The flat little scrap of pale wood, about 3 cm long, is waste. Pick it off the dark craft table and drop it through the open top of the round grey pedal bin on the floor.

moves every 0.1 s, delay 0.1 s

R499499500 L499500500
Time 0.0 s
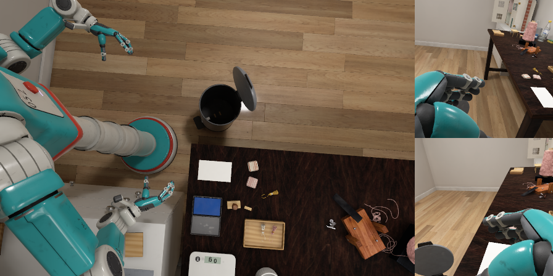C586 R468665226521550584598492481063t510492581i514569582m503570583r492570580l481569568e453602191 L438657316523548415403504476063t510508581i514431582m503430583r492430580l481431568e374639307

Rm500499500
Ri499500500m500487499r500493501l500499501
R498500500t500500499i497500499m500471490r500472496l501484505 L498499500
Ri496500498m501464475r501461481l504464497
Rt500499498i497500498m502474472r502467465l505460479
Rt500499499m501489480r501485469l503475470
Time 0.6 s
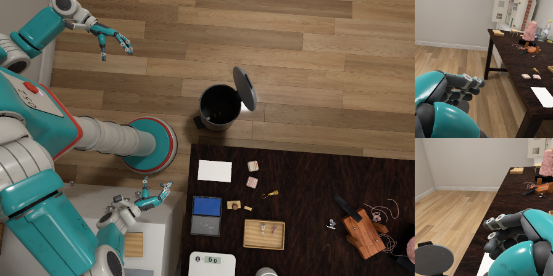C586 R468665226521550584598492481049t510493581i510568582m503535566r492535569l484541570e453602191 L438657316523548415403504476063t510508581i514431582m503430583r492430580l481431568e374639307

Rr501497483l501493476
Rm500499495l500501490
Rt500501499r500500498l500501496
R505500503500498499500t500506497i500491494l500500498
R515503508499495498500t500512492i500489492m500500499
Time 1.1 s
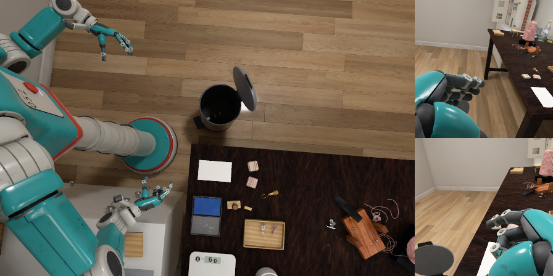C586 R468665226520550584598492481046t510493579i510568580m504529550r493527544l486526540e453602191 L438657316523548415403504476063t510508581i514431582m503430583r492430580l481431568e374639307

R529505513498492498500t500511493i500490493
R542506517496489497500t500510495i501491497
R549506518495490497500t501512499i501489500
R552505516494493498500t500505499i500496499
R552502513493496498500t501513497i502489496m500500498r500500498l501500498
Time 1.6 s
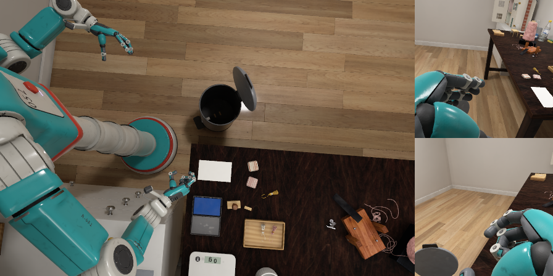C586 R488668234509555583599487497019t511510572i511550573m504529549r493527543l486525540e458603194 L438657316523548415403504476063t510508581i514431582m503430583r492430580l481431568e374639307

R552500511492499498500t499500500i501497500m501500500r501500500l501500500
R553497508491503499500t500500501i500499501m500500501r500500501
R553495504491506500500t500503500i500497500m500500501r500500501
R552492501490510501500t502514495i502487494m500500498r500500498l500500499
R551488498489513501500t500501500i499501501m500500499r499500500l499500500
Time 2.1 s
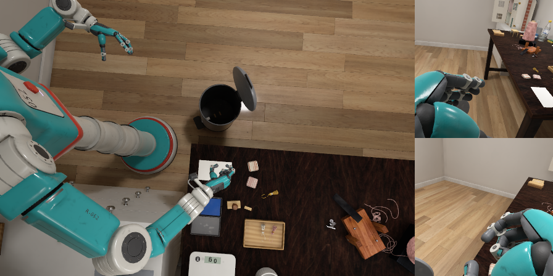C586 R517668238513567574599486496009t511517572i511543571m504529549r494527543l486525539e463608201 L438657316523548415403504476063t510508581i514431582m503430583r492430580l481431568e374639307

R546485495489515501500t500496501m500500501r500500501
R541484493490516500500m500500501r500500501l500500501
R532484493492515501500
R523484491493514501500i500501500
R518485489493514501500
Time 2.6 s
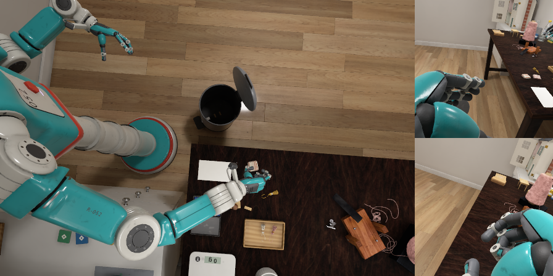C586 R540661235528578556595485473012t511516572i511546573m504529549r493526544l486525540e467612208 L438657316523548415403504476063t510508581i514431582m503430583r492430580l481431568e374639307

R517483487493516501500
R518480486494517501500
R516477484494518501500
R512476483494519501500
R508475482494519500500
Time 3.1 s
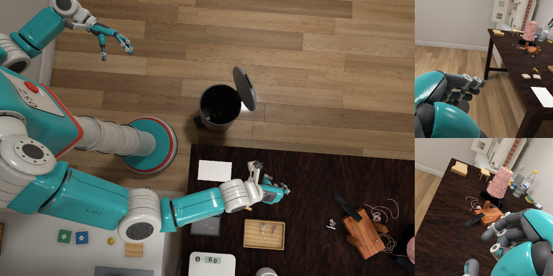C586 R550652227540585536583483447012t511515572i511546573m504529549r493526544l486525540e468616214 L438657316523548415403504476063t510508581i514431582m503430583r492430580l481431568e374639307

R506474482494519500500
R503474481495519501500
R500473481496519501500
R498472480496519500500
R495471479496519500500
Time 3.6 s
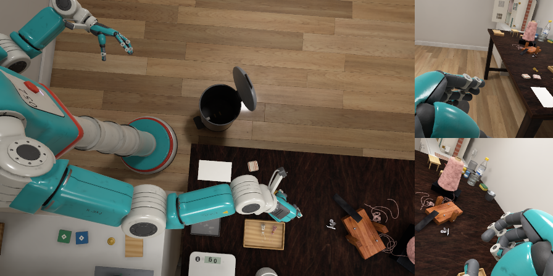C586 R553638216547587512561478424012t511515572i511546573m504529549r493526544l486525540e472614217 L438657316523548415403504476063t510508581i514431582m503430583r492430580l481431568e374639307

R492470478496519500500
R490469477496518500500
R487468476497519500500
R484468476498519500500
R482468476498518499500
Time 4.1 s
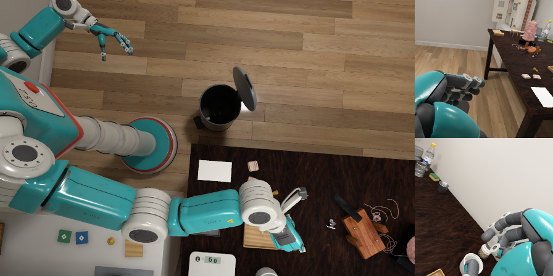C586 R549622203547588490531473409012t511515572i511546573m504529549r493526544l486525540e474608216 L438657316523548415403504476063t510508581i514431582m503430583r492430580l481431568e373639307

R481469476498517499500
R484475481499514499500
R488483488499509500500
R492491494499505500500
hold
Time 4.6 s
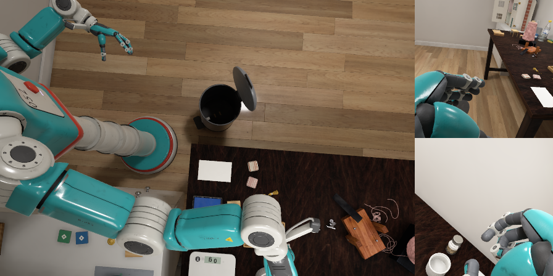C586 R542610193544587477508471405012t511515572i511546573m504529549r493526544l486525540e475603213 L438657316523548415403504476063t510508581i514431582m503430583r492430580l481431568e374639307

hold
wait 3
R496499500
hold
hold
R497499500
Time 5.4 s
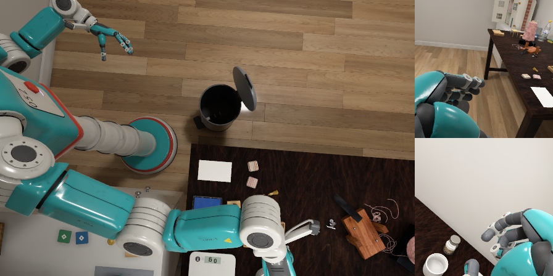C586 R542610193544587476507470405012t511515572i511546573m504529549r493526544l486525540e475603212 L438657316523548415403504476063t510508581i514431582m503430583r492430580l481431568e374639307

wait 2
R498500500 L499501500
R498503500e501503501 L499504500e500503502
R497507500e501509502 L498507500e499507503
R497510500e501514503 L498510500e499511503
R498513501e502517504 L499514500e500515503
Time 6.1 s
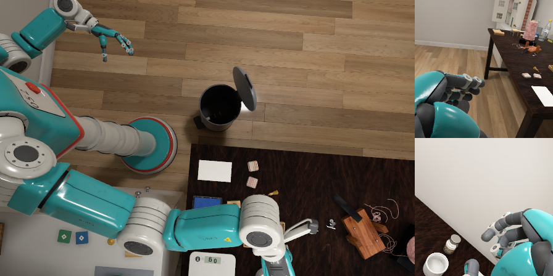C586 R542611193544587476507470405012t511515572i511546573m504529549r493526544l486525540e475605212 L438658316523548415403504476063t510508581i514431582m503430583r492430580l481431568e373640307

R498517500e502520504 L499517500e500518503
R497520500e501524504 L498520500e499520503
R497523500e501525504 L498523500e500521502
R498526500e500526504 L498527500e501521502
R498524500e501525503 L499525500e501521502
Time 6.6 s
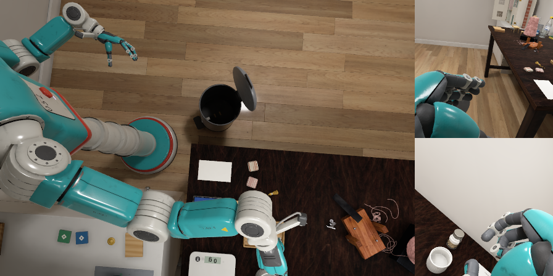C586 R542620193544587476507470405012t511515572i511546573m504529549r493526544l486525540e475617214 L438667316523548415403504476063t510508581i514431582m503430583r492430580l481431568e372649308

R498521500e501523503 L499521500e500521503
R498520500e501523503 L499521500e500521502
R498520500e501523503 L498521500e500521502
R498521500e501523503 L498521500e500521502
R497519500e501522503 L498520500e500521502
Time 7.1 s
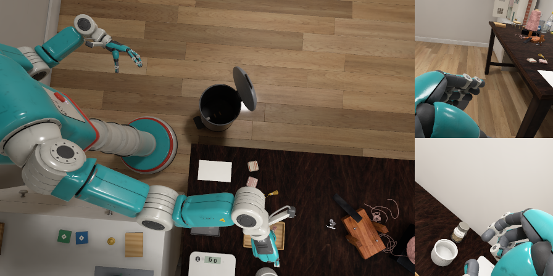C586 R542634193544587476507470405012t511515572i511546573m504529549r493526544l486525540e475629215 L438681316523548415403504476063t510508581i514431582m503430583r492430580l481431568e372661309

R497520500e501523503 L499520500e501521502
R498520500e502522503 L499520500e501521502
R498521500e502522503 L499521500e501521502
R498520500e502522502 L498521500e501521502
R498519500e502522502 L498520500e500521502
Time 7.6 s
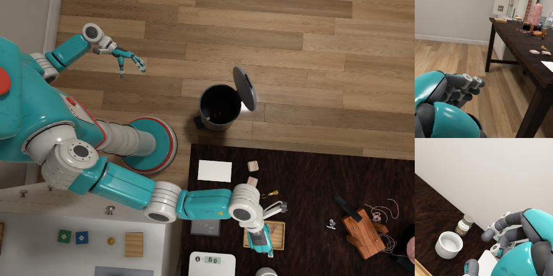C586 R542645193544587476507470405012t511515572i511546573m504529549r493526544l486525540e475642216 L438692316523548415403504476063t510508581i514431582m503430583r492430580l481431568e371672310

R498520500e502523503 L499521500e501521502
R498520501e502523503 L499521500e501521502
R498520501e502522502 L499520500e501521502
R498519500e502522502 L499519500e500521502
R498521500e502523503 L498521500e500521502
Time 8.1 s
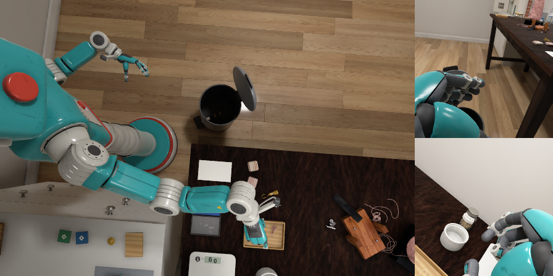C586 R542657193544587476507470405012t511515572i511546573m504529549r493526544l486525540e476654216 L438704316523548415403504476063t510508581i514431582m503430583r492430580l481431568e371683310

R498521500e502523503 L498521500e500521502
R498520500e502522503 L499520500e501521502
R498520500e502523503 L499521500e501521502
R498520500e502523503 L499521500e501521502
R498520500e502523503 L499521500e501521502
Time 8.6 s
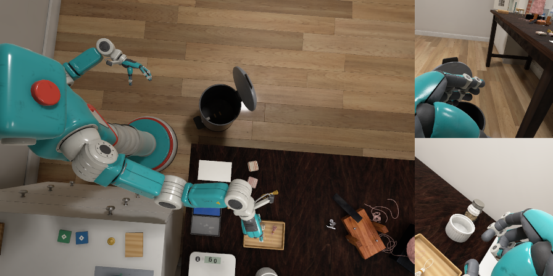C586 R542668193544587476507470405012t511515572i511546573m504529549r493526544l486525540e476666218 L438715316523548415403504476063t510508581i514431582m503430583r492430580l481431568e370694311

R498521500e502523503 L499521500e501521502
R498520500e502522502 L498520500e500521502
R498519500e502522502 L498520500e500521502
R498520500e502523503 L499521500e501521502
R498521500e502523504 L499521500e501521503
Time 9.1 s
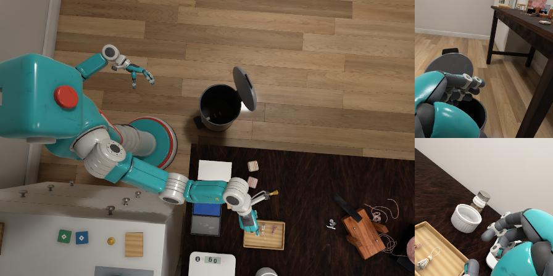C586 R542679193544587476507470405012t511515572i511546573m504529549r493526544l486525540e477679218 L438726316523548415403504476063t510508581i514431582m503430583r492430580l481431568e370705311

R498520500e502523504 L499521500e500520503
R498520500e502522504 L499520500e500520502
R499519500e502522503 L499519500e500520502
R499519500e503522503 L499519500e500521502
R498520500e503524504 L499521500e500521503
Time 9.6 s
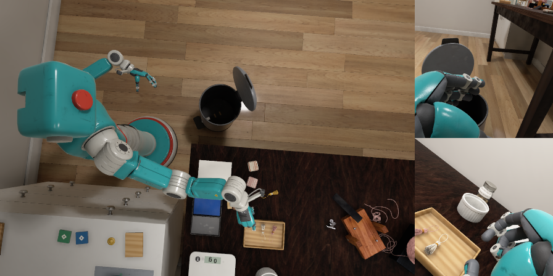C586 R542690193544587476507470405012t511515572i511546573m504529549r493526544l486525540e477691220 L438737316523548415403504476063t510508581i514431582m503430583r492430580l481431568e369716312

R498520500e503524505 L499521500e500521503
R498517500e503522505 L499518500e499520503
R498514500e504520504 L499514500e498519503
R498511500e504516504 L499511500e499515503
R498507500e503511505 L499507500e500509503
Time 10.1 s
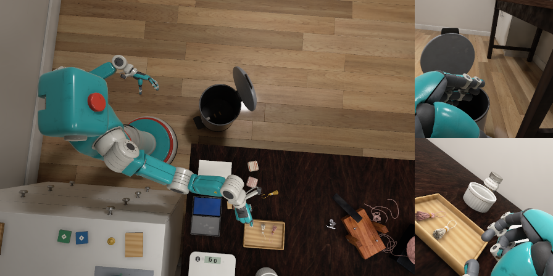C586 R542700193544587476507470405012t511515572i511546573m504529549r493526544l486525540e479703222 L438747316523548415403504476063t510508581i514431582m503430583r492430580l481431568e368726314

R498503500e502505505 L499504500e500503503
hold
hold
hold
R500503501502500503500
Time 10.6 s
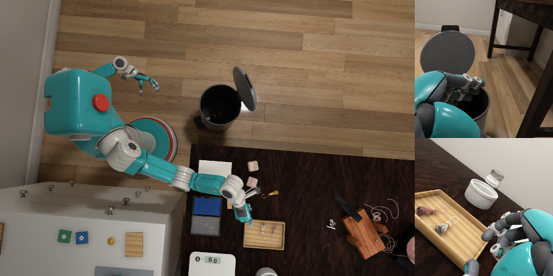C586 R541702193544587476507470405012t511515572i511546573m504529549r493526544l486525540e479706223 L438749316523548415403504476063t510508581i514431582m503430583r492430580l481431568e368729314

R501506501503500507500
R502510502505500511500
R502513502506500514500
R502515502507500515500
R502515501508500515500
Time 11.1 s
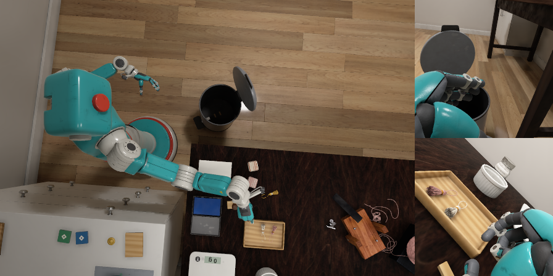C586 R542708194527595484512480403012t511515572i511546573m504529549r493526544l486525540e482703224 L438749316523548415403504476063t510508581i514431582m503430583r492430580l481431568e368729314

R501515501507499515500
R500514500506499514500
R499512500504500508500
R498509500
R498505501
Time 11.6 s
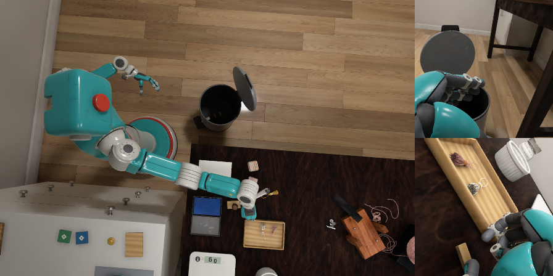C586 R543715194507600494515493401012t511515572i511546573m504529549r493526544l486525540e487694226 L438750316523548415403504476063t510508581i514431582m503430583r492430580l481431568e368729314

R498501501500500500500
hold
hold
R498500500
R498502500
R498504500
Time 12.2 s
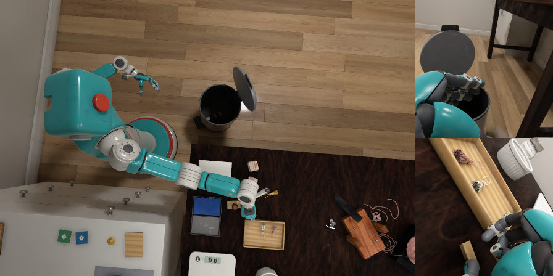C586 R543716195507600494515493401012t511515572i511546573m504529549r493526544l486525540e486694227 L438750316523548415403504476063t510508581i514431582m503430583r492430580l481431568e368729314

R497505500
R497505500
R498505500500500500500
R498505500
R498505501
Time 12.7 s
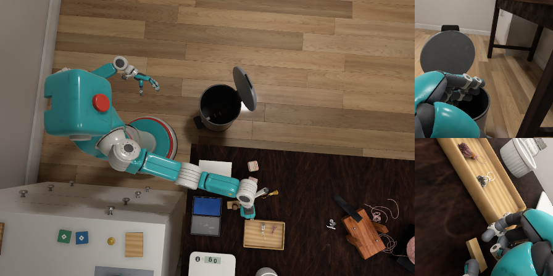C586 R543719194506600494515493401012t511515572i511546573m504529549r493526544l486525540e486696226 L438750316523548415403504476063t510508581i514431582m503430583r492430580l481431568e368729314

R498505501
R498499500
hold
Rt500499501
hold
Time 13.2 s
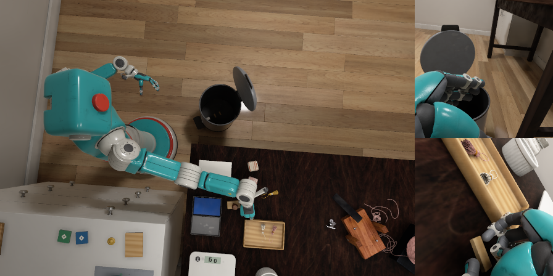C586 R543720194506600494515493401012t511516572i511546573m504529549r493526544l486525540e486696227 L438750316523548415403504476063t510508581i514431582m503430583r492430580l481431568e368729314

hold
Rt500499501
Rt500505501i500495500
Rt500505500
Ri500495500
Ri501495500
Ri500495500
Rt500502500i500495500
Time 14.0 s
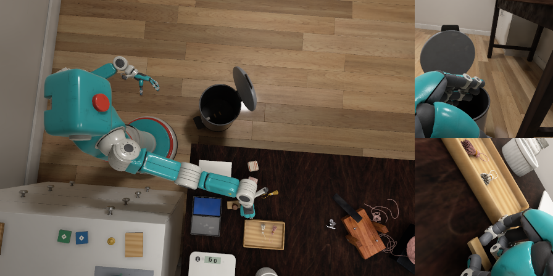C586 R543720194506600494515493401004t511520572i512540573m504529549r493526544l486525540e486696227 L438750316523548415403504476063t510508581i514431582m503430583r492430580l481431568e368729314

Rt500499500i500499499
Rt501502499i501497498m500500499r500500499l500500499
R498499501m500500498r500500498l501500498
R498495501t501504499i501496499
R498492500t500504499m500500498r500500498l501500498
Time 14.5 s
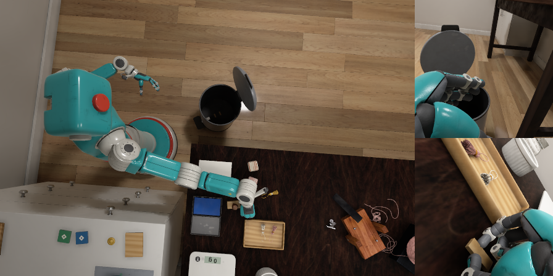C586 R543720194506600494515493401003t511520572i512538573m504529548r493526543l486525539e486696227 L438750316523548415403504476063t510508581i514431582m503430583r492430580l481431568e368729314

R498488500m500500498
R498485500t500504498i500496498r500500498
R498484500r500501499
R498486500
R498491500
